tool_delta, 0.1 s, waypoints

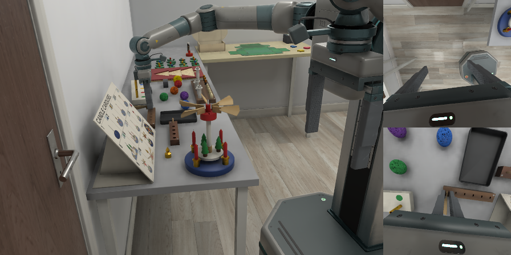R -203 501 1325, 5 100 0, 9 0 -100, 15. L 242 280 518, 0 100 0, -22 0 97, 128. Base. Camera 541, -2 42 91, 100 4 0

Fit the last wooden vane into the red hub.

R500500503500500500500 L500500500 B501500500
